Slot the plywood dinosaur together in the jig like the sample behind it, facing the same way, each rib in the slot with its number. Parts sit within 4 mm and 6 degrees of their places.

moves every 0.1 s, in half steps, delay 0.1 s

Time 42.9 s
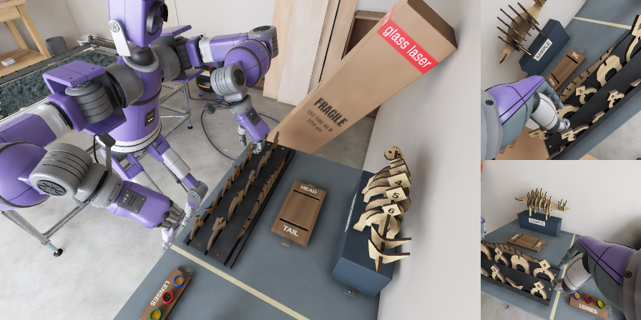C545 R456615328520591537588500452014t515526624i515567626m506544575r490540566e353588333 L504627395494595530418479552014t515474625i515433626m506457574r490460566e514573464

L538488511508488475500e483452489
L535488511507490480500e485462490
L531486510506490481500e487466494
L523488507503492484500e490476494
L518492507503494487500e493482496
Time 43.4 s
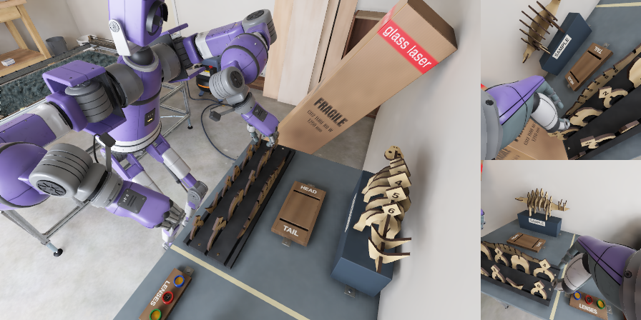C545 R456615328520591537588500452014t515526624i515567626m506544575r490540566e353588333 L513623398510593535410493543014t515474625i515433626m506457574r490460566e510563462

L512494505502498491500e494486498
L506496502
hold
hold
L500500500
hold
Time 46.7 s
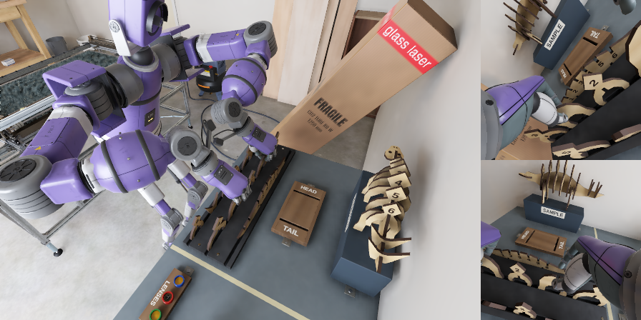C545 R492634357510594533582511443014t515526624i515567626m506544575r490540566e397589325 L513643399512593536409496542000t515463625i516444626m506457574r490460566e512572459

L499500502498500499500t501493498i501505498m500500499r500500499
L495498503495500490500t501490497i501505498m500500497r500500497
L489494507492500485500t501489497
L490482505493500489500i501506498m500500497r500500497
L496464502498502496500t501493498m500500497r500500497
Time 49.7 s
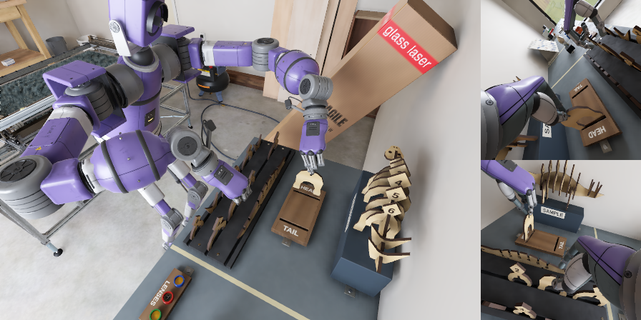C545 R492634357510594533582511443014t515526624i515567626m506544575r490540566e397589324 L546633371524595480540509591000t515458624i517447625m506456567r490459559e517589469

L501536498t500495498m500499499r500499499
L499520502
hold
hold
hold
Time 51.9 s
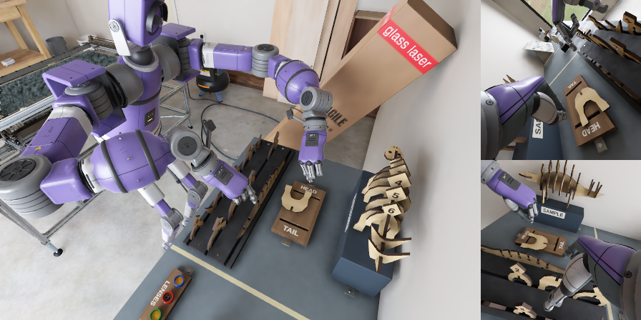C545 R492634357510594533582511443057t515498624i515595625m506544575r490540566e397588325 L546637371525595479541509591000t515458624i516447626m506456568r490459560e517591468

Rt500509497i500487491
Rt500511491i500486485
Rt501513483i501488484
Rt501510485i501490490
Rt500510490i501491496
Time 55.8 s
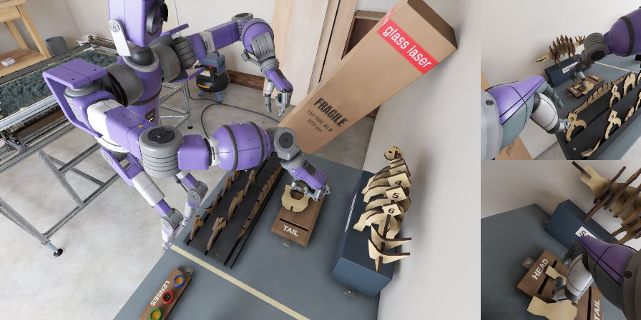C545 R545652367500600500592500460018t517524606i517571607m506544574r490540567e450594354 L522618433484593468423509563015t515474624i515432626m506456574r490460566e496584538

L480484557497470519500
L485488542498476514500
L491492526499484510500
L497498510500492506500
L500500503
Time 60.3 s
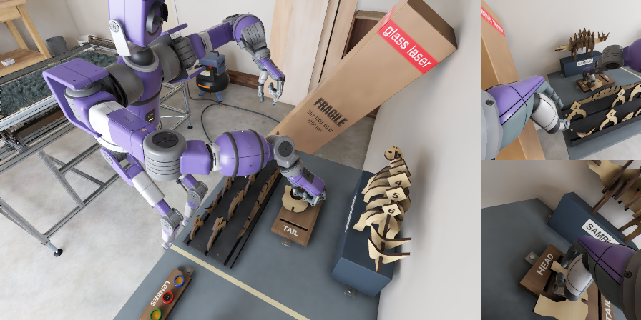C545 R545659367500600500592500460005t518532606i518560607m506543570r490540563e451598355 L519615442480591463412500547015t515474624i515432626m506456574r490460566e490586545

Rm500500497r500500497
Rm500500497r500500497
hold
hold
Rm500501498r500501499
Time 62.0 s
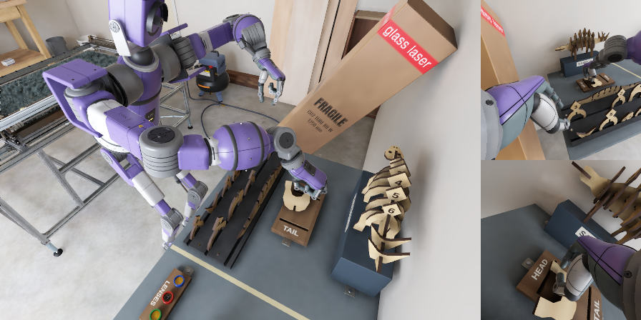C545 R545650367500600500591500460004t518532607i518559608m506544567r490541560e450593353 L519615442480591463412500547015t515474624i515432626m506456574r490460566e490586545

R500460500
R500470500t500502499i500498499m500500501
R500482500t500502499i500498499
R500488500t500504500i501496500m500500507r500499506
Rt500504501
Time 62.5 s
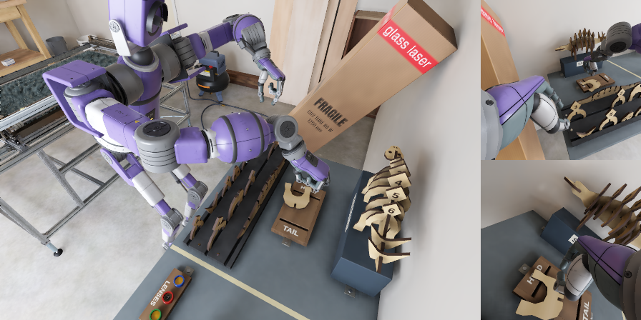C545 R545642367500600500592500460000t518536606i519555607m506543571r490540563e450589353 L519615442480591463412500547015t515474624i515432626m506456574r490460566e490586545

Ri501496501
Rt500503500i500497500
R500502500t500496500i499507500
R500508500t500490501i498514500
R499514502500498500500t499485501i498516500
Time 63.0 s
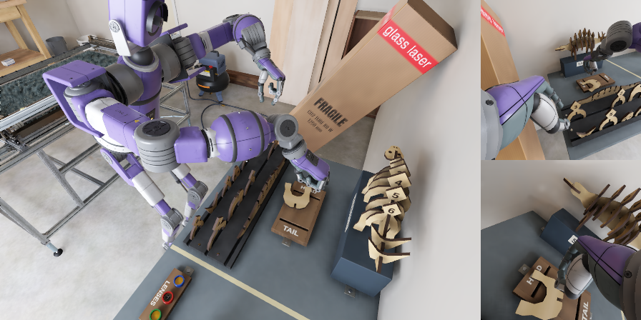C545 R545643367500600500592500460005t518532607i518562608m506543574r490540566e450589353 L519615442480591463412500547015t515474624i515432626m506456574r490460566e490586545

R499520502500496500500t499487501i498514500
R497524503500496500500t499492500
R496530502500496500500t499496499
R497530503500496500500
R499530502500496500500
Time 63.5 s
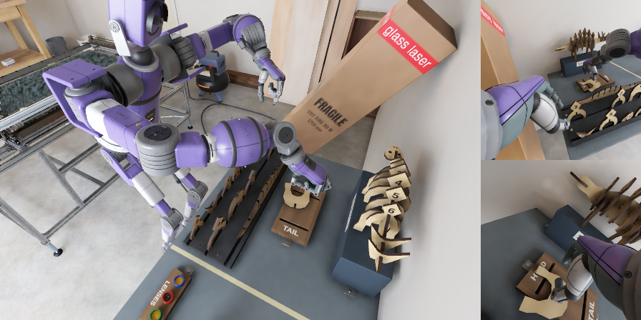C545 R544650368500600500593500463022t516521606i517573608m506543574r490540566e450593353 L519615442480591463412500547015t515474624i515432626m506456574r490460566e490586545

R499528502500496500500
R499528502
R498524499
R500520500
R500518500
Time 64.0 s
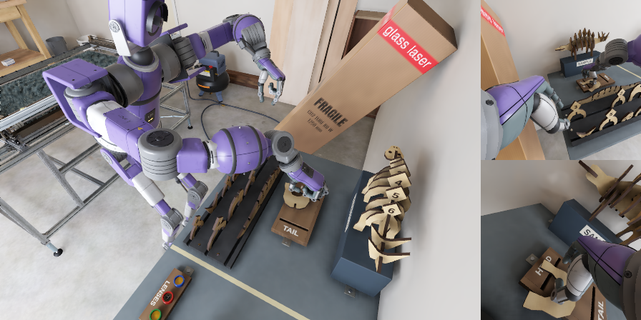C545 R544656368500600500593500465022t516521606i517573608m506543574r490540566e450596353 L519615442480591463412500547015t515474624i515432626m506456574r490460566e490586545

R500516500
R500514500
R500508500
R500506500
R500502500
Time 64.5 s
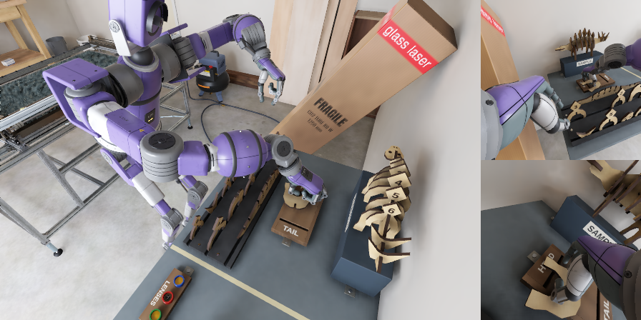C545 R544659368500600500593500465022t516521606i517573608m506543574r490540566e450597353 L519615442480591463412500547015t515474624i515432626m506456574r490460566e490586545

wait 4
R500502500
hold
R500504500
hold
hold
Rt501500500
hold
hold
Rt501504500i500496500
Rt501505500i501495500
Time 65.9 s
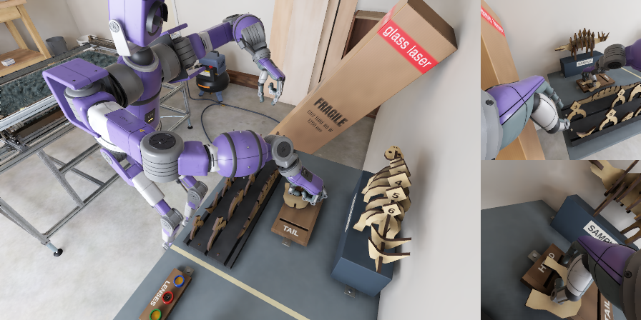C545 R544659368500600500594500465021t516522606i517572608m506543574r490540566e450598353 L519615442480591463412500547015t515474624i515432626m506456574r490460566e490586545

Ri501495500
Ri500495500
Rt500502500i500495500
Rt500502500i500495500
Rt500503500i500495500
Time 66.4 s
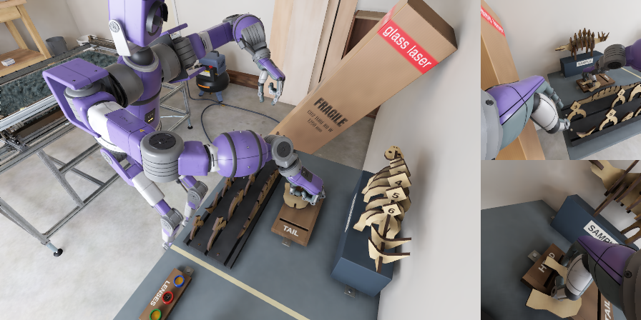C545 R544659368500600500593500465012t517526606i518564608m506543574r490540566e450598353 L519615443480591463412500547015t515474624i515432626m506456574r490460566e490586545

Rt500504500i500500499
R500502500t500504500i500501500
Rt500501499i500498499
Rt500502498i501494498m500500497r500500498
Rr500500497
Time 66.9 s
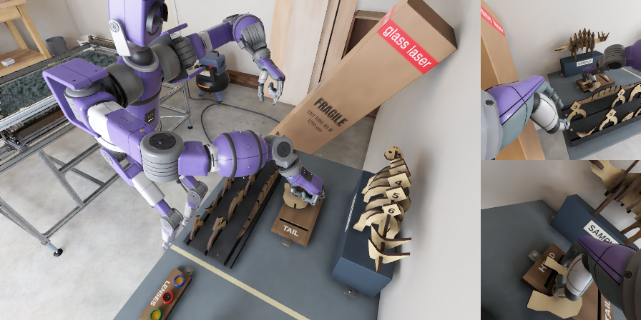C545 R544659368500600500593500465010t517528606i518563608m506543573r490540565e450598353 L519615442480591463412500547015t515474624i515432626m506456574r490460566e490586545

R500502500t501503499m500500497
Rt500503499m500500497r500500497
Rm500500497r500500497
Rm500500497
Rm500500497r500500497
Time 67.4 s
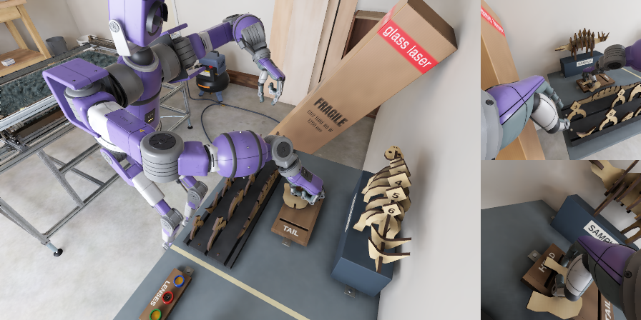C545 R544659368500600500593500464009t518529607i518563608m506544569r490540561e450598353 L519615443480591463412500547015t515474624i515432626m506456574r490460566e490586545

hold
Rm500500497r500501498
hold
hold
Rm500501499r500501499
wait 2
Rt499503498i501494498r500501500
Rt499506497i501491497r500501499
R501500498i502491496m500500499
R501498498
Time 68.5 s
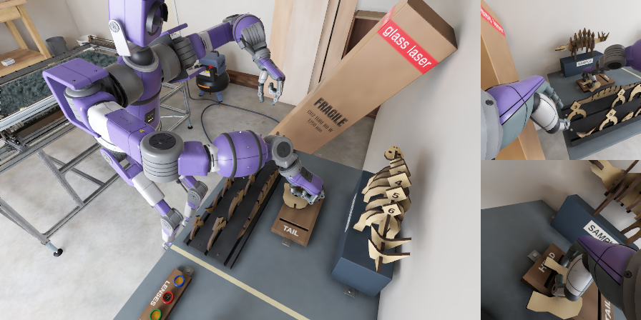C545 R544659368500600500593500464010t518529607i518563608m506545564r490543557e450598353 L519615443480591463412500547015t515474624i515432626m506456574r490460566e490586545

R500492500
R500486500
R500482500
R500480500
R500480500
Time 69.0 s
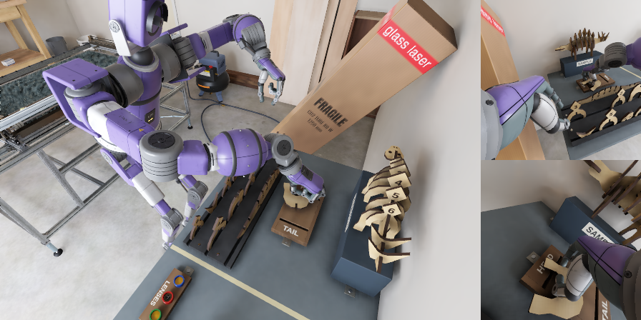C545 R544656368500600500593500464010t517529607i519563608m506544563r490543557e450596353 L519615442480591463412500547015t515474624i515432626m506456574r490460566e490586545

R500480500
hold
R500494500
hold
hold
R500490500
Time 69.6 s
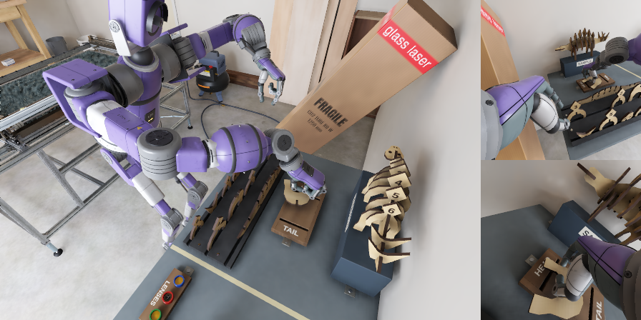C545 R544653368500600500593500465010t517529607i519563608m506544563r490543557e449595353 L519615442480591463412500547015t515474624i515432626m506456574r490460566e490586545

R499478502497498500500
R495468503489494501500
R486464507479490503500
R481464510471486504500
R477466512468484504500t501507496m500501499r500500499
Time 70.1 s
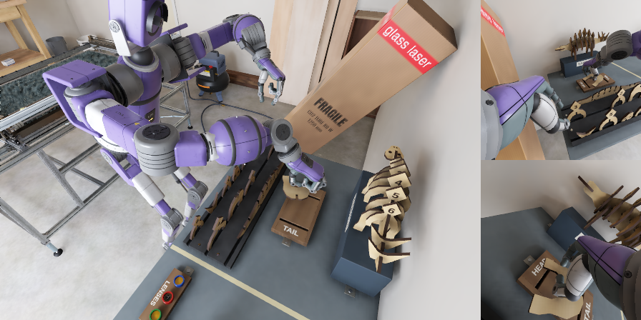C545 R541646368499599487596497471010t517529607i519563608m506544563r490543557e449589352 L519615442480591463412500547015t515474624i515432626m506456574r490460566e490586545

R474466512465484504500
R474466512465484504500
R476466513465482504500
R476466513465482504500
R474466512465484504500
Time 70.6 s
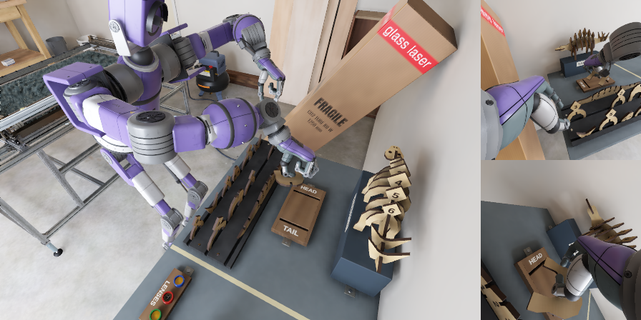C545 R535637370501591458599493487010t518529607i519563608m506545562r490543556e449580352 L519615442480591463412500547015t515474624i515432626m506456574r490460566e490586545

R474466512465484504500
R472468511465484504500
R472468511466482506500
R472468511466484506500
R474468512465484504500
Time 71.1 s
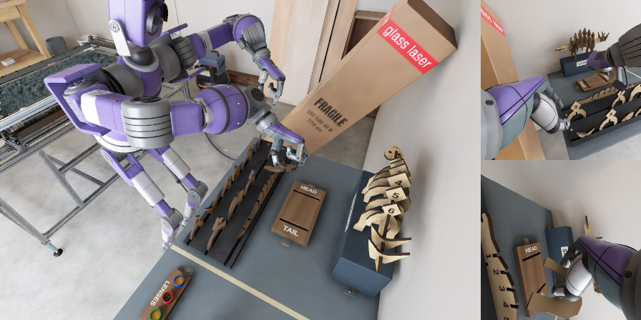C545 R528628372506574433600495504010t518529607i519563608m506545562r490543556e448571354 L519615442480591463412500547015t515474624i515432626m506456574r490460566e490586545

R475470510465484504500
R474470509465482504500
R474468509466484503500
R474470509466484503500
R474470509466484506500
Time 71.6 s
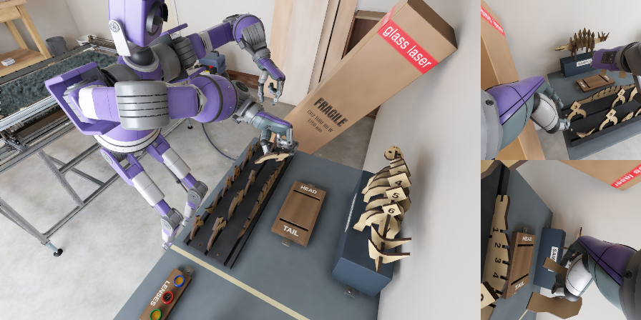C545 R522619374516550415598501519010t518529607i519563608m506545562r490543556e447563357 L519615442480591463412500547015t515474624i515432626m506456574r490460566e490586545

R472470508465484504500
R472470508465484504500
R472470508465484504500
R472470508466484506500
R472468508465484504500
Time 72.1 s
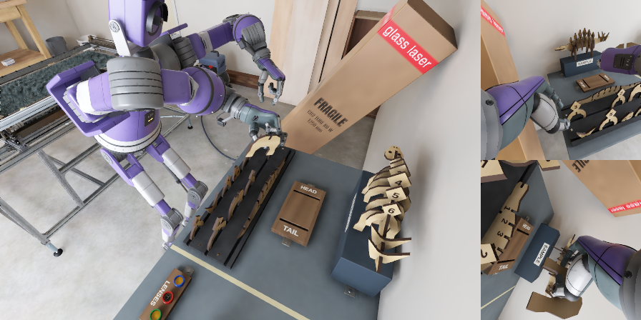C545 R515609376530520407593515533010t518529607i519563608m506545562r490543556e445555360 L519615442480591462412500547015t515474624i515432626m506456574r490460566e490586545

R474470506466484503500
R475472505468484504500
R480480504476488503500
R489488504483492501500
R496496502
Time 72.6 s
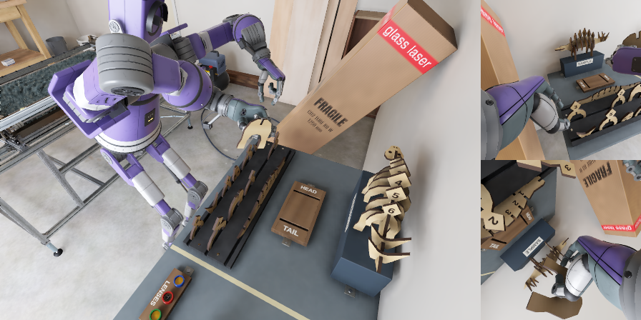C545 R510603377539501408589524538010t518529607i519563608m506545562r490543556e442548362 L519615442480591463412500547015t515474624i515432626m506456574r490460566e490586545

R500498500497500500500
hold
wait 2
L499492489501504498500
L496482473504508495500
L494462445508514491500
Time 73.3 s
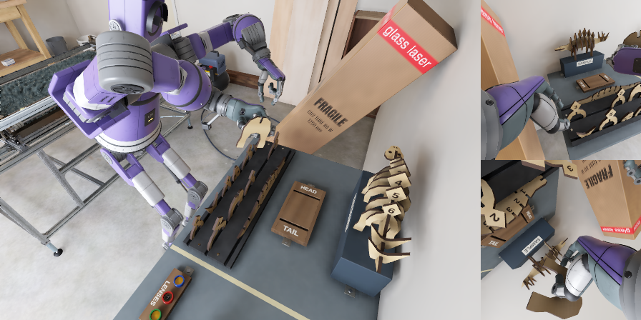C545 R510603377539500408589524538010t518529607i519563608m506545562r490543556e442548363 L519614441480591463413501549015t515474624i515432626m506456574r490460566e492585543

L494448421510520485500
L491438406511522483500
L491434403511524483500e557432402
L491434406510522485500
L491436406510522485500
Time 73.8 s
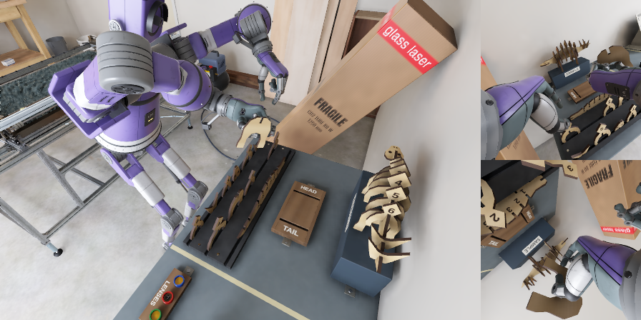C545 R510603377539500408589524538010t518529607i519563608m506545562r490543556e442548363 L517600421486596475423506564015t515474624i515432626m506456574r490460566e507570520

L490436404511522483500
L491434403511524483500
L490436404511524483500e503444395
L490436404511524483500e495446395
L488440409510522485500e488452397
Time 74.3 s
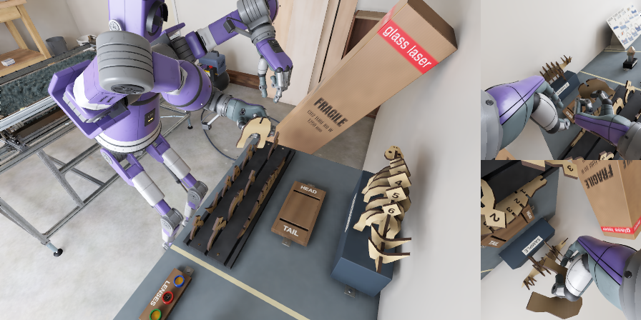C545 R510603377539500408589524538010t518529607i519563608m506545562r490543556e442548363 L515584397496599488439507579015t515474624i515432626m506456574r490460566e510556492

L487448410510522485500
L485486432506516487500
L479518453502510491500
L484534479501504496500
Rt499506496i501491495 L489528491
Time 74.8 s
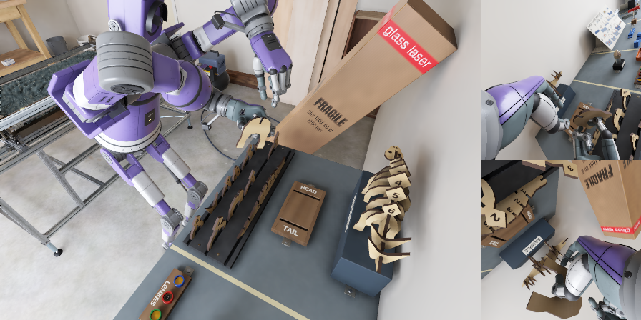C545 R510603377539500408589524538010t518529607i519563608m506545562r490543556e442548363 L511579380505600494451507587015t515474624i515432626m506456574r490460566e508551476

L494516498
L499506502499500502500
hold
hold
hold
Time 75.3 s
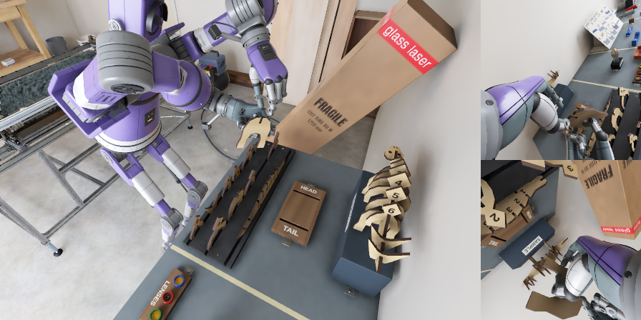C545 R510603377539500408589524538010t518529607i518563608m506545562r490543556e442548363 L510582379505600494452507587015t515474624i515432626m506456574r490460566e508552476

L495510496
L491520495500500497500
L488526495
L488526495
L487532494e500502494
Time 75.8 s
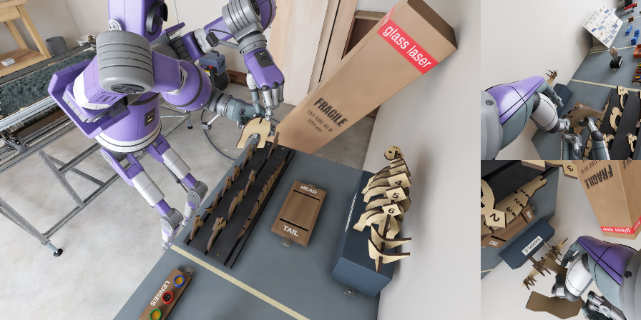C545 R510603377539500408589524538010t518529607i518563608m506545562r490543556e442548363 L508587378506600494452508587015t515474624i515432626m506456574r490460566e509554475

L487538494
L488532495
L494518498
L498508499
hold
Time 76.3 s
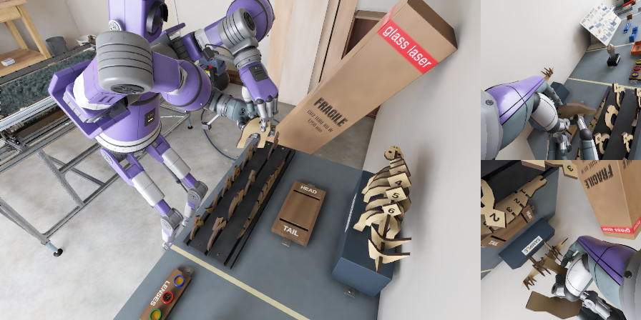C545 R510603377539500408589524538010t518529607i518563608m506545562r490543556e442548363 L506593377506600494452508587015t515474624i515432626m506456574r490460566e509555475

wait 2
Lt500496500i500505500
hold
Lt500496500i500505500
Lt500497500i501506500
Lt500497500i501505500
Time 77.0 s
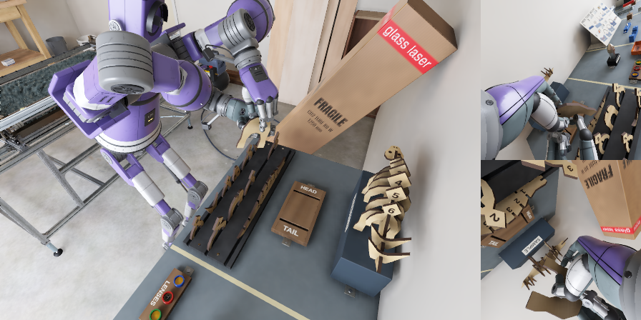C545 R510603377539500408589524538010t518529607i518563608m506545562r490543556e442548363 L506593377506600494452508587008t515470624i515437626m506456574r490460566e509555475

Lt500497500i501506500
Rt498506496i502490495 Lt500497500i500505500
Lt500496500i500506500
Li501506499
Lt500496500i501505499
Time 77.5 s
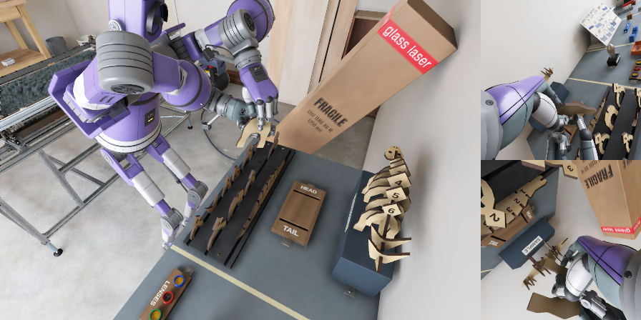C545 R510603377539500408589524538010t517529607i518563608m506545562r490543556e442548363 L506593377506600494452508587000t515465624i516445626m506456574r490460566e509555475

Lt500499500
Lt500495498i501506498m500500498r500500499
Lt500493497i501509497m500500497r500500497
Lm500500497
Lm500500497r500500497
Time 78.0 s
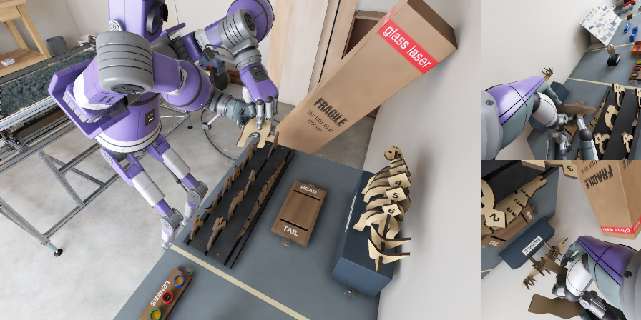C545 R510603377539500408589524538009t517530606i519562608m506545562r490543556e442548363 L506592377506600494452508587000t515464624i516448626m506456572r490460564e509555475

Lm500500497r500500497
L500504500t501493499m500500497
Lm500500497r500500497
hold
Rt499502499i500495498 Lt501493498i501507498m500500497r500499498
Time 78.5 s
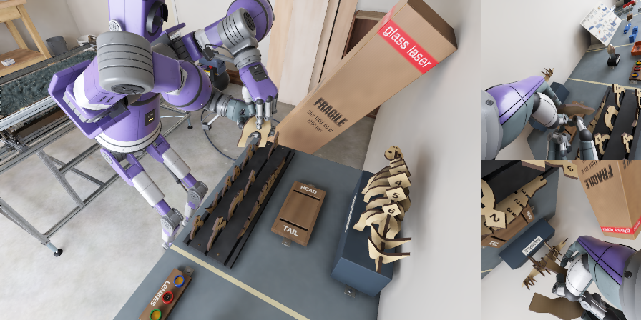C545 R510603377539500408589524538008t518531606i519562608m506545562r490543556e442548363 L506592377506600494452508587000t515464624i516448626m506456568r490460560e509555474

Rt499500500i500499500
Rt500499500i500501500
Rt500498500i501502500 Lm500499499r500499499
Rt500497500i500503500
Rt500496500i500503500
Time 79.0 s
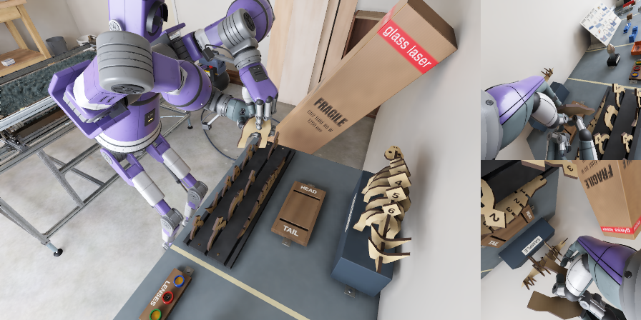C545 R510603377539500408589524538010t518529607i519563608m506545562r490543556e442548363 L506593377506600494452508587000t515464624i516448626m506456565r490458558e509555474

Rt499492500i498509500m500499504r500499504
Ri498508499m500499506r500498506
Rr500498508
Rm500500506
R499500502m500500505r500500504
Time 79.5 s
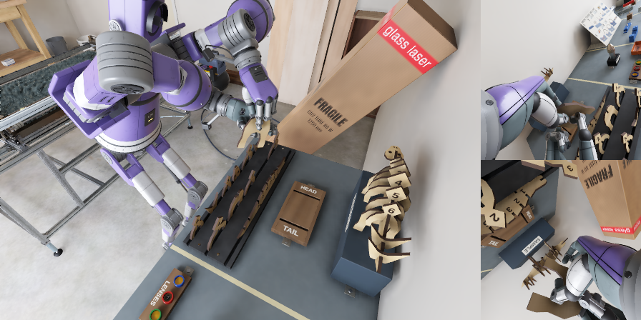C545 R510603377539500408589524538023t517521607i517573607m506544569r490540563e442548363 L506593377506600494452508587000t516464624i516448626m506455565r490458558e509555474

R496500507m500499505r500500502
R492500519
R487500531r500500501
R481500547m500500501
R475500557
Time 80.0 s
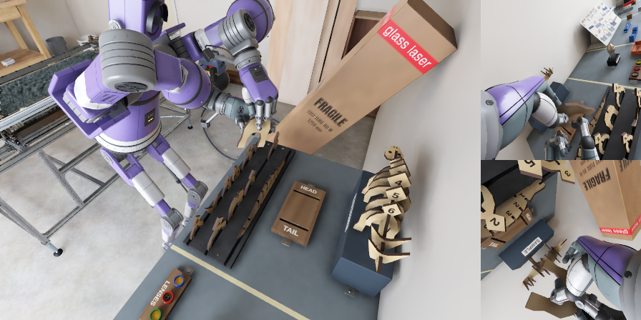C545 R508603383539500408589524538022t517521606i517573607m506543574r490541566e444547366 L506593377506600494452508587000t516464624i516448626m506455565r490458558e509555474

R475500557
R481500547
R487500531
R494500513
hold
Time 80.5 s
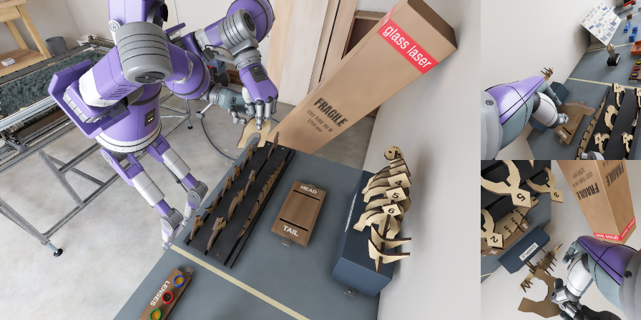C545 R503603393539500408589524538022t517521606i517573607m506543574r490541566e449547374 L506593377506600494452508587000t516464624i516448626m506455565r490458558e509555474

R500500500
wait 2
Rt500500501i500501502
Rt501495508i499507510
Rt503484516i498519517
Rt500474516i499526514
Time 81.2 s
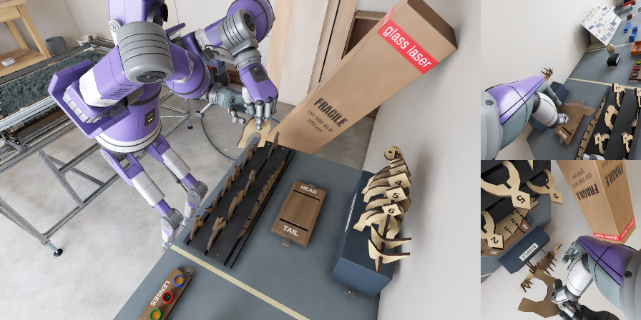C545 R503603393539500408589524538032t518515615i515582619m506543574r490541566e449547374 L506593377506600494452508587000t516464624i516448626m506455565r490458558e509555474

Rt498474508i500520506
Rt498483501
Rt498493499i500506499
Rt498496499
hold
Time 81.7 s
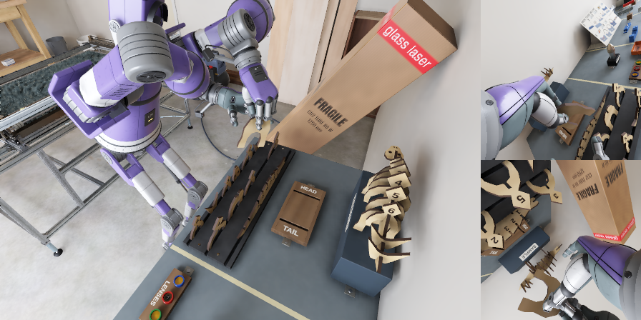C545 R503603393539500408589524538070t515489623i515605624m506543574r490541566e449547374 L506593377506600494452508587000t516464624i516448626m506455565r490458558e509555474

Lt501492498i501507498
hold
hold
hold
hold
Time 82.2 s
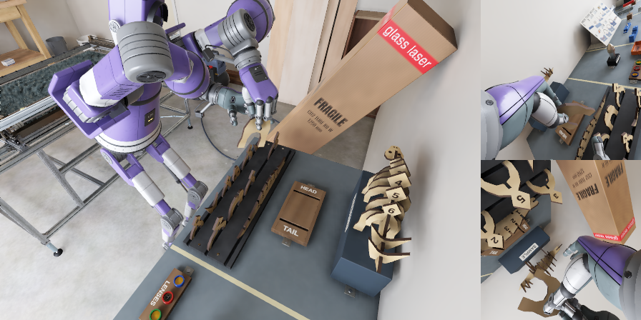C545 R503603393539500408589524538072t514488623i515606623m506543574r490541566e449547374 L506593377506600494452508587000t516464625i516448626m506455565r490458558e509555474

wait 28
R497500495506502500500t501507502i500492502
R493500489511504499500t501513502i500486502
R485502477523508498500t500516501i500483501e486512461
R478502468532512496500t500512500i500488500
R474504460536514494500t500510500i500489500
R473504458536514494500t500511500i500487500
